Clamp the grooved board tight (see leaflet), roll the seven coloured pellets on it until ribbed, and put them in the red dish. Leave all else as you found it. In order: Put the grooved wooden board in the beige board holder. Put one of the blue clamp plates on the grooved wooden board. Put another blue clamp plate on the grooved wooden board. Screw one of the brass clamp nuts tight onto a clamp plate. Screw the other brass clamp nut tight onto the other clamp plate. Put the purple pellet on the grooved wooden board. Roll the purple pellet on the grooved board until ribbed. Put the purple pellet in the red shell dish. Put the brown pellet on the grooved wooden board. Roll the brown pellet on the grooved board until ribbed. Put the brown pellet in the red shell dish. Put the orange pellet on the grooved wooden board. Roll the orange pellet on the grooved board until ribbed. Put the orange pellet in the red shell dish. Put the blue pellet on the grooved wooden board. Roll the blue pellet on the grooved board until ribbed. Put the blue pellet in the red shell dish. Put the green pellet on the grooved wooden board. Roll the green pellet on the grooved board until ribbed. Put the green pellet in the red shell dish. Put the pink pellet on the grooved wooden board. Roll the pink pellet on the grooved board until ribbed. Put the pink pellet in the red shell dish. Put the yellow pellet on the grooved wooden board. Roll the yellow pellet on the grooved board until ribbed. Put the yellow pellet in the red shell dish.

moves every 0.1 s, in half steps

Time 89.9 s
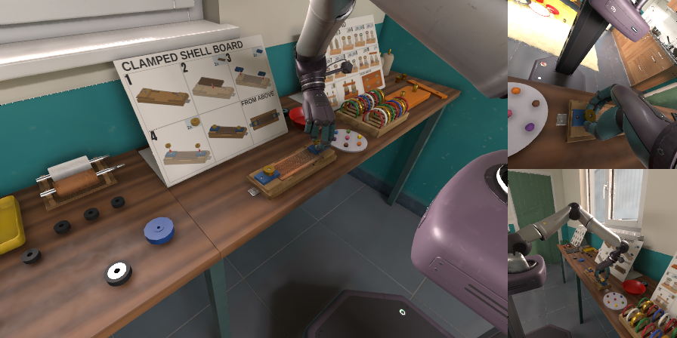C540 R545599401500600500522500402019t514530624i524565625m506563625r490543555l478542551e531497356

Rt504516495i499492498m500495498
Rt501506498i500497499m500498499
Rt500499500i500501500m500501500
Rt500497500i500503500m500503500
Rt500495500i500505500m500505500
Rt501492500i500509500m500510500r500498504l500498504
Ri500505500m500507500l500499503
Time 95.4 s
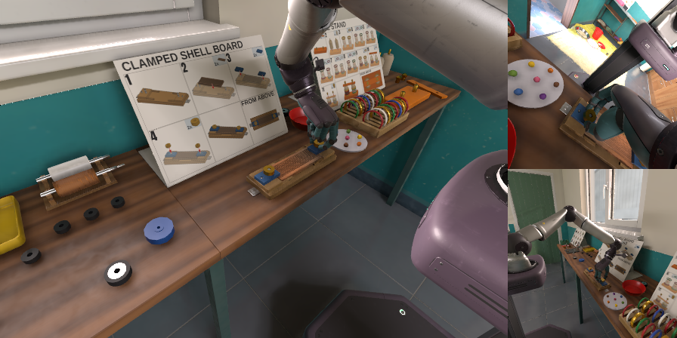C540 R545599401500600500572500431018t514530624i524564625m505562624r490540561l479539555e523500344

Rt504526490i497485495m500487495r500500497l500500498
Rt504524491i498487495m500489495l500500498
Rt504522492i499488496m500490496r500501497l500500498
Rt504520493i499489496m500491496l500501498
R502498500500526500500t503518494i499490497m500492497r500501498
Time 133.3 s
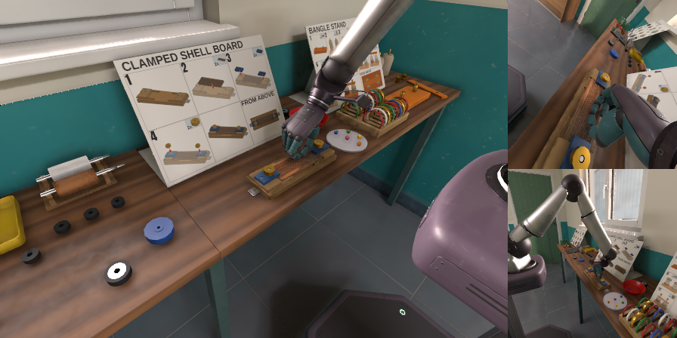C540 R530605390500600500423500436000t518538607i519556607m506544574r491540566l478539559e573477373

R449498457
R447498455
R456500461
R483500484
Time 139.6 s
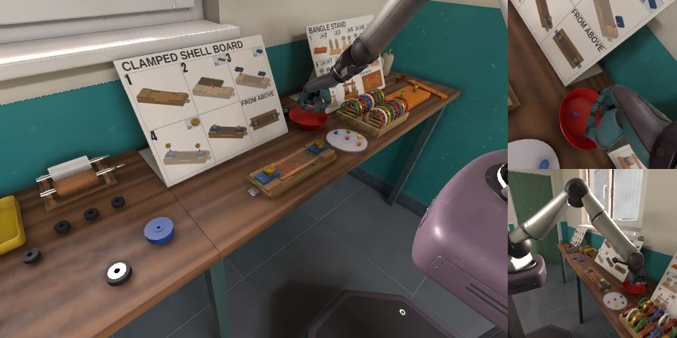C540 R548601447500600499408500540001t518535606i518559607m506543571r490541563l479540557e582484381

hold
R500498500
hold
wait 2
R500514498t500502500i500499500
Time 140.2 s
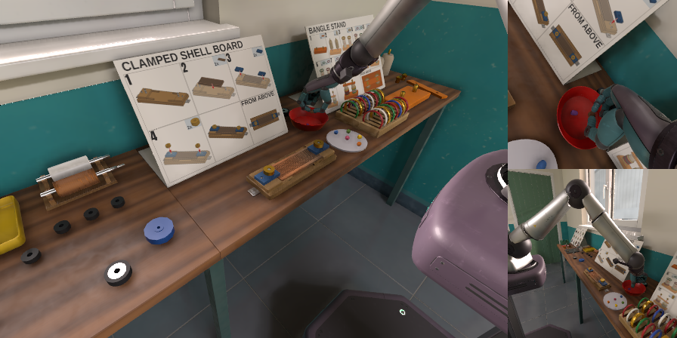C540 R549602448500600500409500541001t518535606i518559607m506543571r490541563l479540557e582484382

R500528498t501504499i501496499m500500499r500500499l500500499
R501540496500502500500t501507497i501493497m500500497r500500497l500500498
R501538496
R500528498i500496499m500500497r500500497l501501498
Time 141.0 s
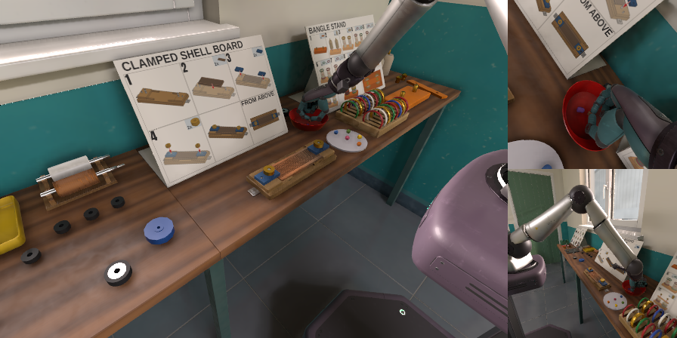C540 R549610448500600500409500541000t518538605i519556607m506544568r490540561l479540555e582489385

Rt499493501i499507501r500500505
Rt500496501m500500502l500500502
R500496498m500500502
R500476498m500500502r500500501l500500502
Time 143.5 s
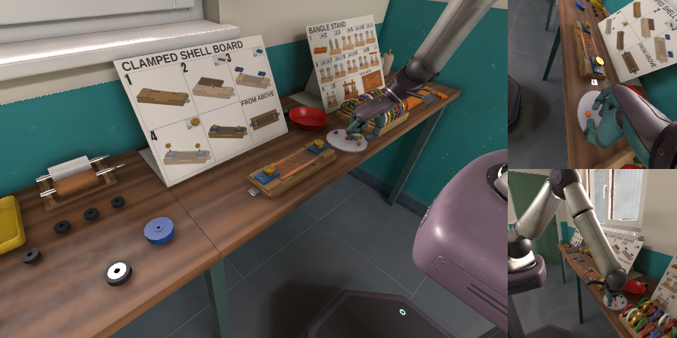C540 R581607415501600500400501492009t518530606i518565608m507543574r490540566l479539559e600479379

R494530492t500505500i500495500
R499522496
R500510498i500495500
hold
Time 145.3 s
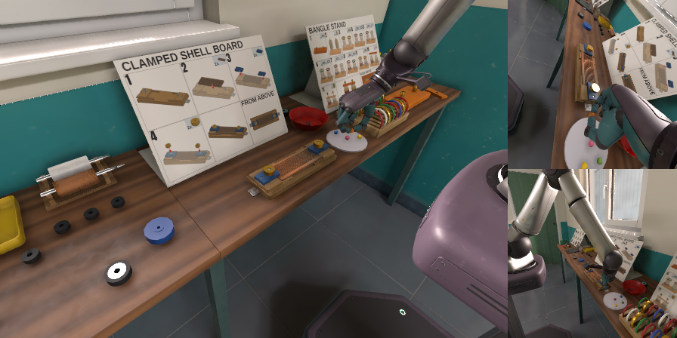C540 R565595406500600500403500476001t518534605i519556607m507543571r490541563l479539557e593470370

R364496425500460500500i500499500e441490482
R366500425500460500500e442496486
R366500425500460500500
R371504428500462500500t500500501
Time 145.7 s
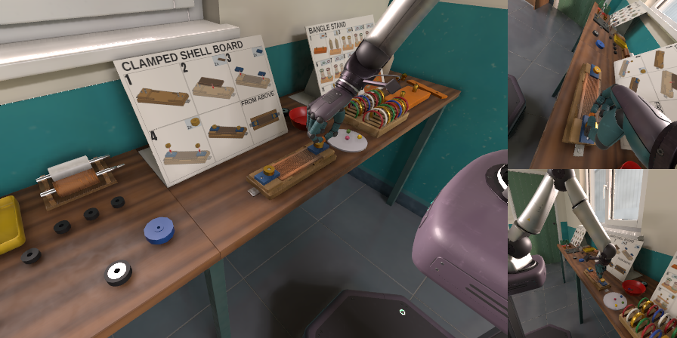C540 R543595394501600500411501455000t518534605i519556607m507543571r490541563l479539557e583468367

R376510432500464502500m500500501r500500501l500500501
R393526440500466502500
R411542450500472502500
R442552468500480500500m500500501l500500501e460542530
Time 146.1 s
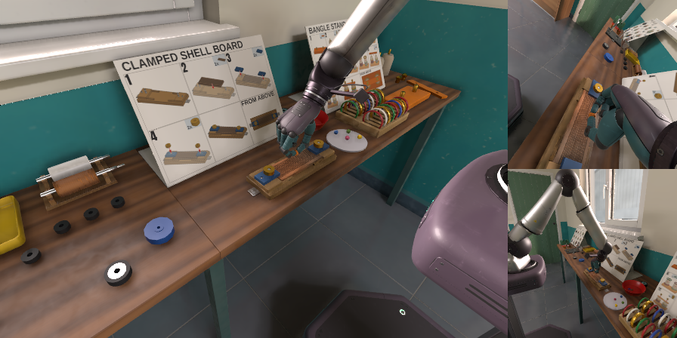C540 R525600384500600500421500439000t518534606i519556607m507543571r490541564l479539558e572472367

R469552482r500499501
R489536493
Rm500500501
hold
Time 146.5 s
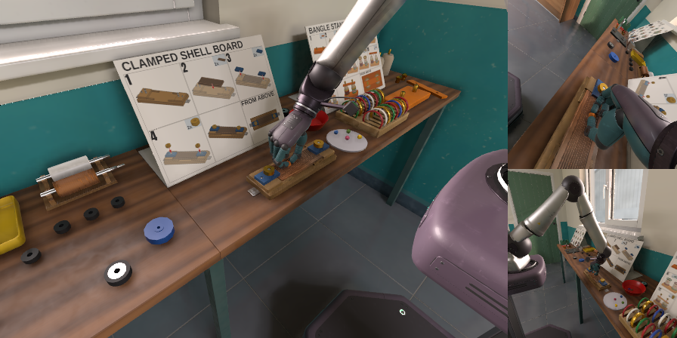C540 R522606383501600500423500436000t518534606i519556607m507543572r490540565l479539558e569477371

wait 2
Ri500500501
Rt500499500i500503501m499500501r500500501l500500501
Rt500498500i499505500m499500502
Ri499506500
hold
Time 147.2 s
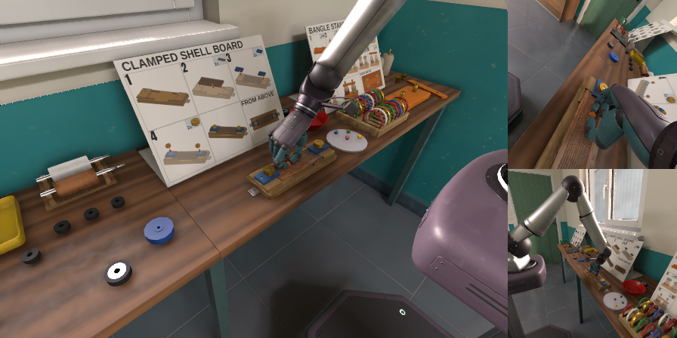C540 R522606383500600500423500437004t517533606i518560608m506543574r490540565l478539559e569477372

Rt500499500
R500494500
R500486500
R499480498t500502499i500498499
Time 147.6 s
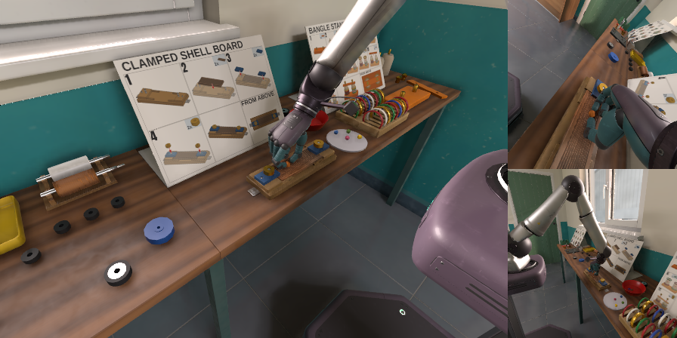C540 R522605383500600500423500437006t517532606i518562608m506543574r490540566l478539559e569477371

R495480495t501506498i501494498m500500498r500500499l501500499
R494486492t500505500i501495500m500501500r500500501l500500501
R494494492i501496501
R496504493i500498501l500500501
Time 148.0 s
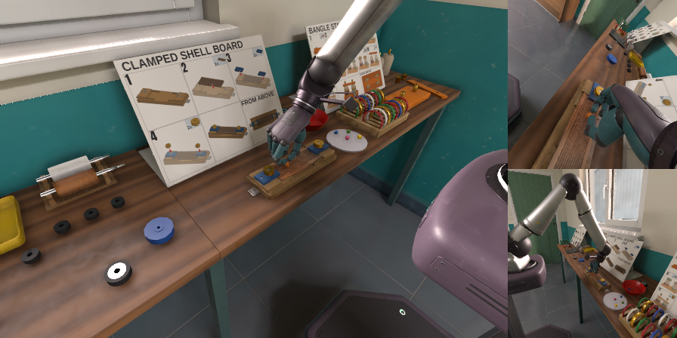C540 R521603382500600500423500437000t518537606i519557608m506544574r490540566l478539560e569475369

R497514495
R507516504t500498500i500498499
R523512518t501503498i501494497m500500498r500500498l500500498
R540504530t500500499i500498499m500499500r500500499l500500499
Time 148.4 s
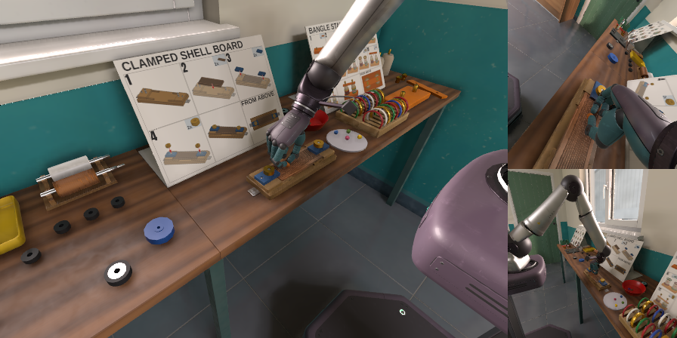C540 R522605382500600500423500436000t518537606i519555607m506544574r490540566l479539560e568476371

R552502541t500504498i500496498m500500498r500500498l500500498
R555500544t500503499i500497499m500500497r500500497l501500497
R554500542t500500502i500503502m500500501r500500501l500500501
Rt500499502i499505502m500500502e520506511
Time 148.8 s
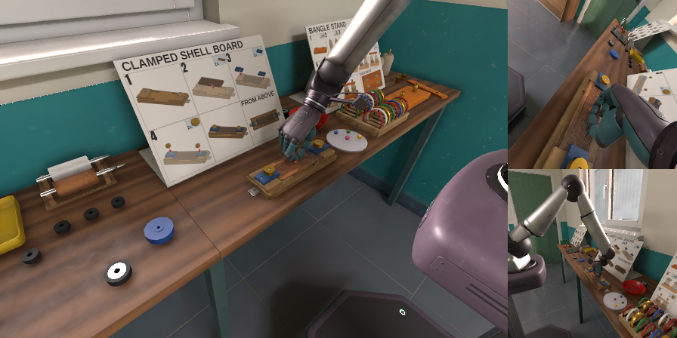C540 R530605389500600500423500437000t518539605i519552606m506543571r491540563l479539557e572477373

R506498501i499506502l500500502
R474498478m500500501l500500501
R452498460
R445500454
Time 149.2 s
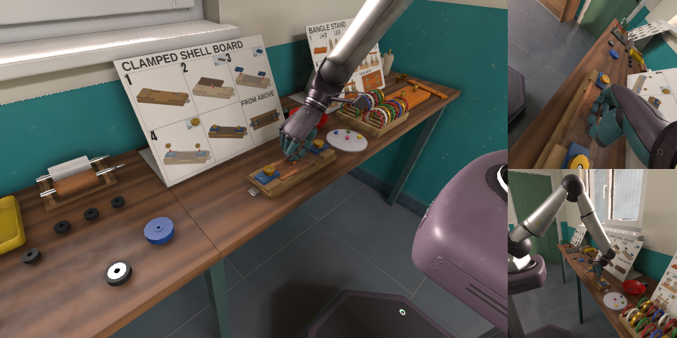C540 R528605388500600500423500437000t518538606i518558608m506543574r490540566l478539559e572477373

R449500455
hold
R499500496i500500501
R528498521i500499500
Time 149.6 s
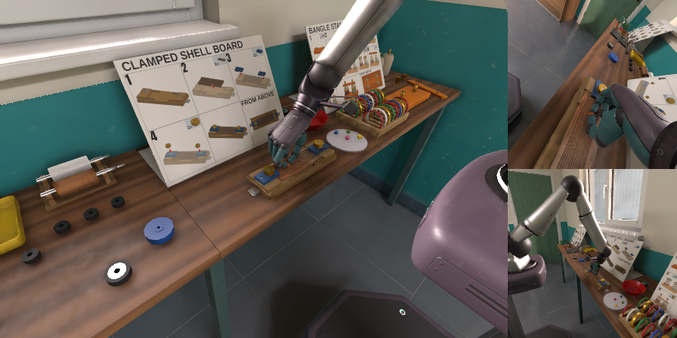C540 R522605382501600500423500436000t518538606i518558608m506543574r490540566l478539560e568477371

R550498539i500498500e527506517
R555498544i500498499e530506520
R556500542
R540494530
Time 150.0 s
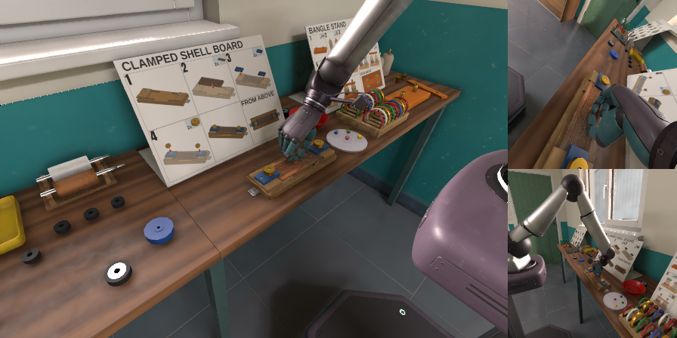C540 R530605389500600500423500437000t518538606i519556608m506543574r490540566l478539560e573477373

R521484515
R488478489
R450482459
R437498446
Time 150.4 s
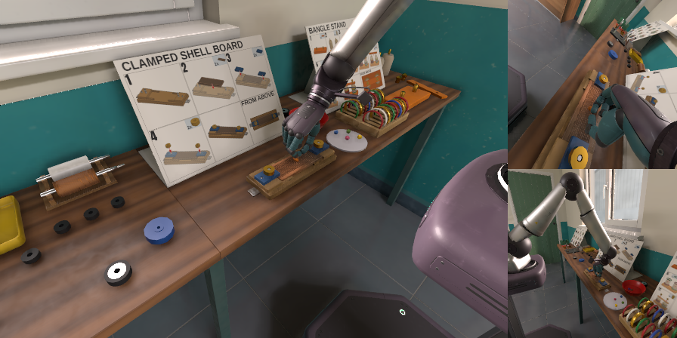C540 R530603389500600500423500437000t518538606i519556608m506543574r490540566l478539560e573475372

R447514455
R483520484
R520514513e512514517
R545506535
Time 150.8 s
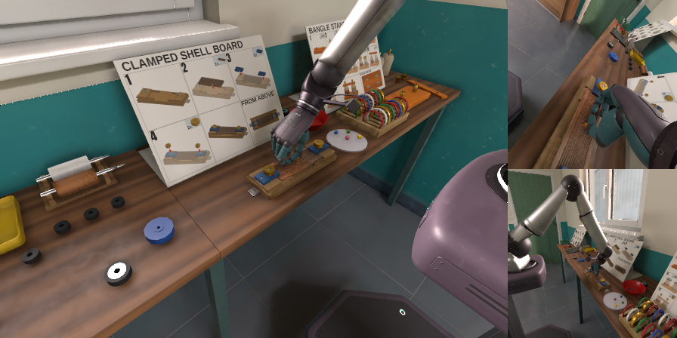C540 R525605385501600500423500437000t518538606i519556608m506543574r490540566l478539560e569477371

R559500545
R544500533
R513500507t500499500
R480500481
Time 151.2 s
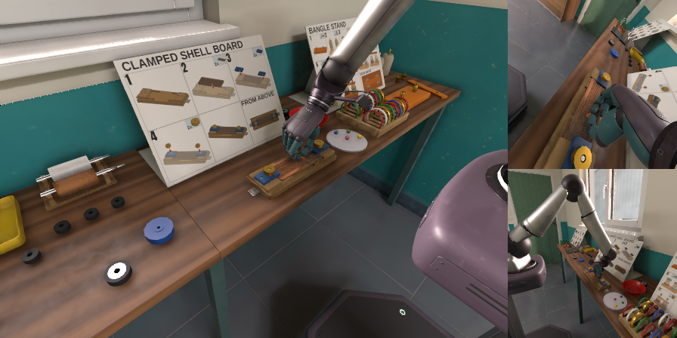C540 R532605390500600500423500437000t518538606i519556608m506543574r490540566l478539560e573477374

R461498466
R462492468t500495500i500503500
R476482480
R497476503t500490500i499507500
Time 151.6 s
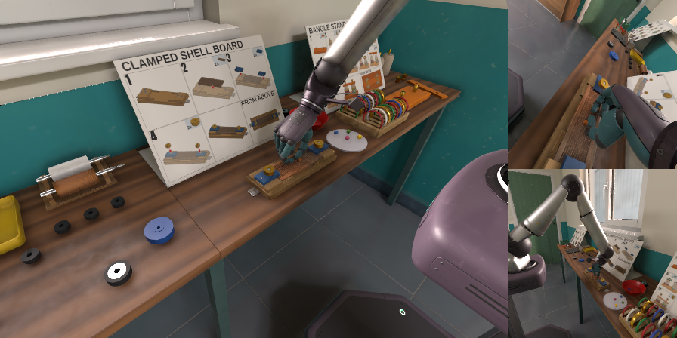C540 R526605386501600500423500437001t518535606i519558608m506543574r490540566l478539560e570476371

R517478531t500495500
R525484541
R521492532t500501500
hold
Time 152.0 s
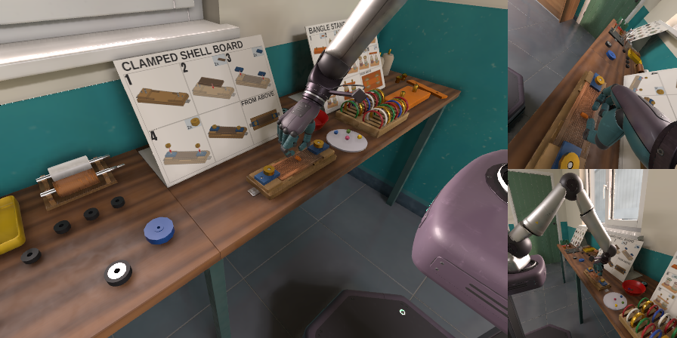C540 R528602391500600500423500437009t518530606i518564608m506543574r490540566l478539560e571475371

R503498503
hold
hold
R504508491e507504506
R506516483500498500500
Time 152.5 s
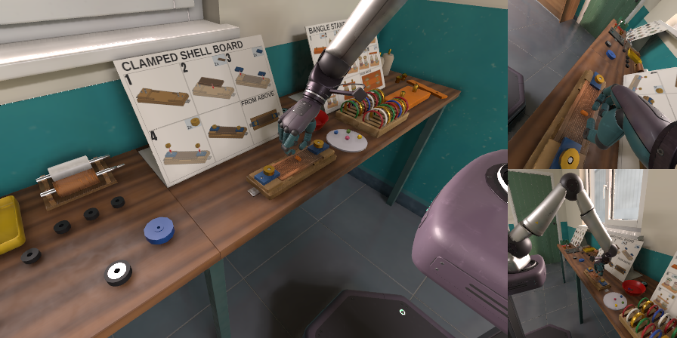C540 R529602391500600500423500437008t518530606i518564608m506543574r490540566l478539560e572476371

R507526481
R505528489t500505500i501495500
R503522495
Ri501495500
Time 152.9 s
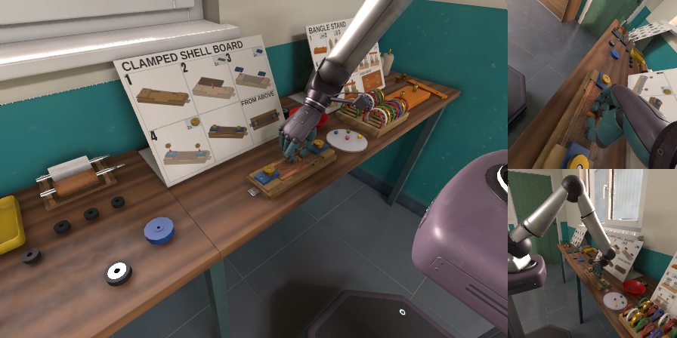C540 R529606389500600500423500436003t518534606i518560608m506543574r490540566l478539560e572478373

Ri500497500
hold
Rt500501500
Rt500498500i500498499m500500499r500500499l501500499
Rt500499500m500500498r500500498l501500498
Ri500498499m500500497
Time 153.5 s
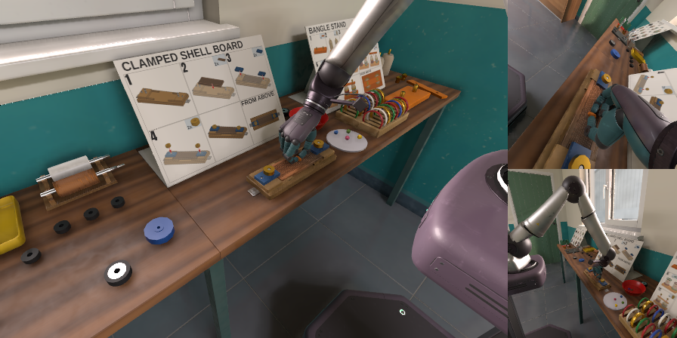C540 R529607389500600500423500436000t518535606i519556607m506543572r491540564l479539558e572478374

R502498499r500501498l500500498
R502494499i500498500
R502490499t500501500
R500482500m500500499r499500499
R501462504501506502500
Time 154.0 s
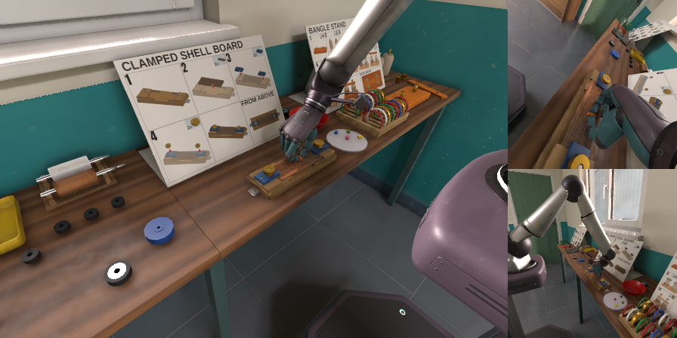C540 R530605389500600500423500436000t518535606i519555607m506543571r490541563l479539557e572477373

R503446513500516502500
R511446540500548500500m500500501
R518460570500580500500r500500501e539470483
R523478594500608500500l500500501e543478492
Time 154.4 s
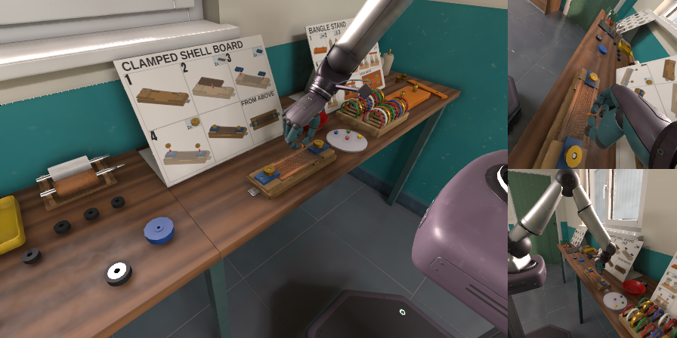C540 R530598394500600500411500454000t518535606i519555607m506543571r490541563l479539557e575472369

R527490605500620502500m500500501e542486498
R528496609500624500500r500500501e533490498
R528498609500624500500m500501502
R527498605502620500500l501500501
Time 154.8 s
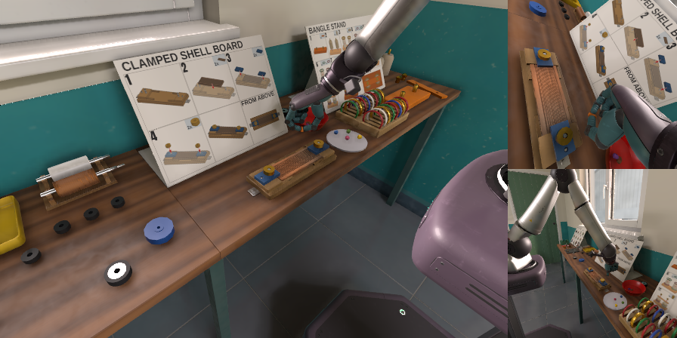C540 R534596412500600499402500520000t518535606i519555607m506543572r490540564l478539558e581470368

R526498597502612500500r500500501
R526502588500608498500e461502493
R524504588500606498500e404508479
R523506592500608498500e362520467
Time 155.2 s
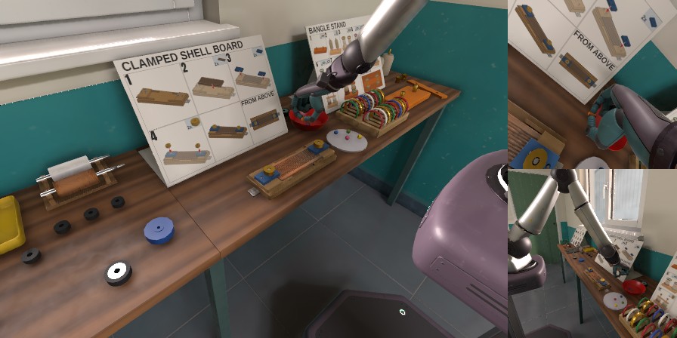C540 R538597428500600499433501574000t518535606i519555607m506544573r490540565l479539559e578470368

R521508595502610499500
R520514591502606499500
R515520575502592499500
R510522554502570499500
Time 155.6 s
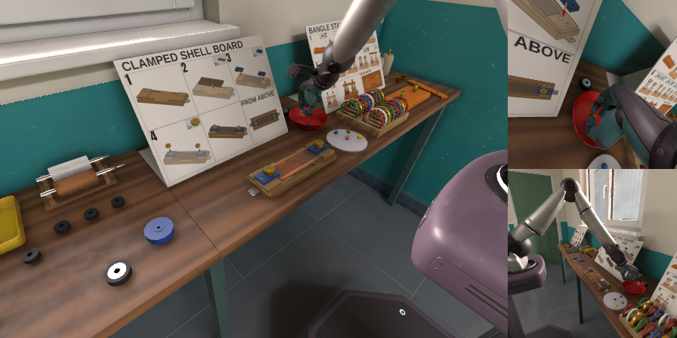C540 R542599443500600499487501599000t518535606i519555607m506544573r490540565l479539559e557477364

R505516530
R501508513502518499500
hold
R502500500
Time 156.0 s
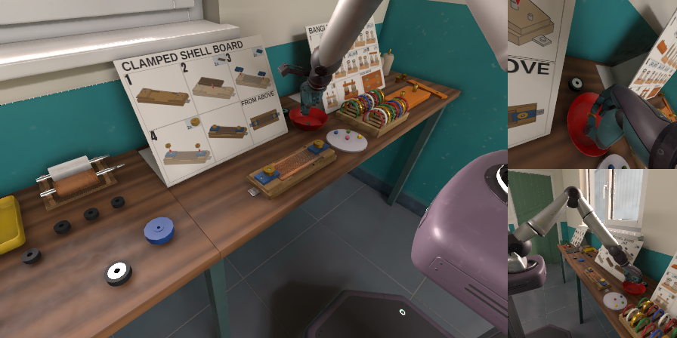C540 R542602447500600500505500600000t518535606i519555607m506544573r490540565l479539559e549482363

hold
hold
R500510500
R500524500
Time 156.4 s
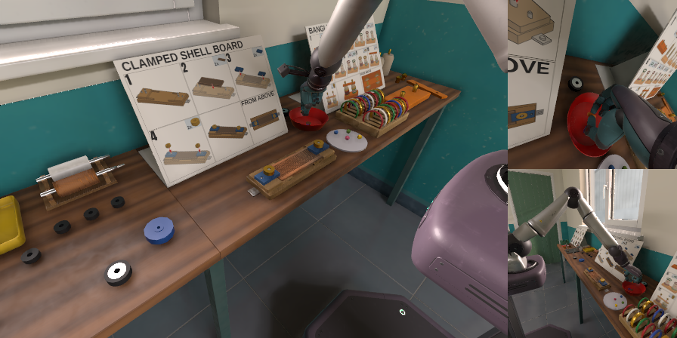C540 R542602447500600500505500600000t518535606i519555607m506544573r490540565l479539559e549482363

R500536500
R502540500
R502532500
R502522499
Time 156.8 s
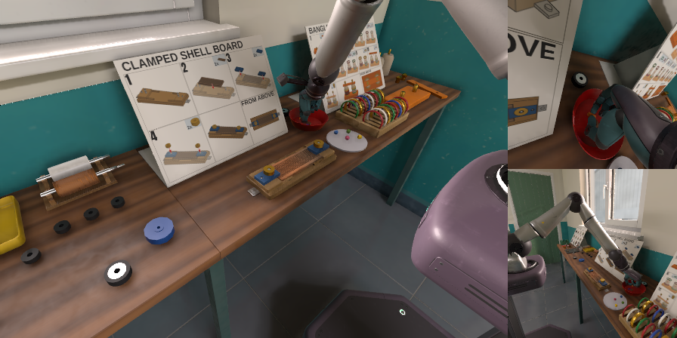C540 R542609447500600500505500600000t518535606i519555607m506544573r490540565l479539559e546487364

R500510498t500499500i500501500
Rt500498500i500504500m500500501r500500501l500500501
Rt500497500i499506500
R502500499t500497500i499506500m500500501
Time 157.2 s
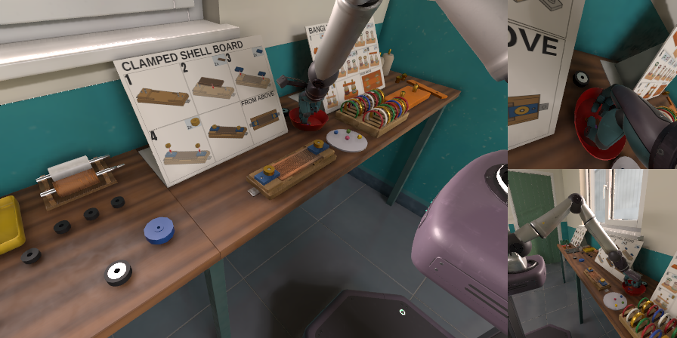C540 R542609447500600500505500600003t518533606i518559607m506544574r490540566l479539559e545488364

hold
hold
R502484500
R502462499
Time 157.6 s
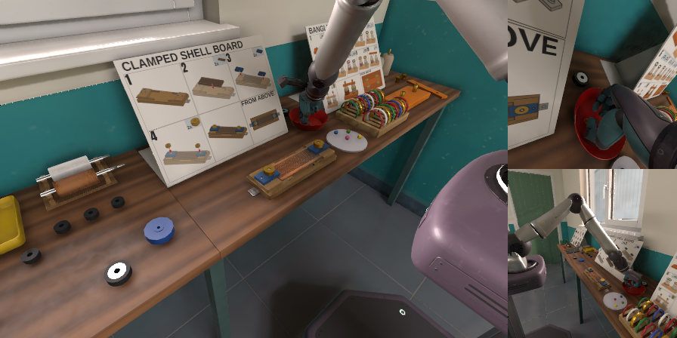C540 R542609447500600500505500600006t517532606i518562607m506544574r490540566l479539559e545488364

R507430496
R515408489t500499500i500501500
R542416471
R572444447500502500500t500498500i500502500
